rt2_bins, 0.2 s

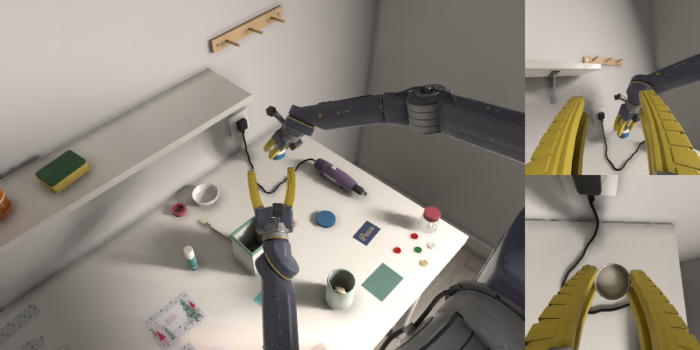R 856 -134 86, 53 -1 -85, 0 -100 1, 48. L 625 61 284, 77 -56 32, -59 -81 0, 79. Camera 30 485 1068, 57 -38 -73, -61 -79 -6

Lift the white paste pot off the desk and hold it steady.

0 107 146 156 128 128 128 157 128 128 128 128 128 128 74
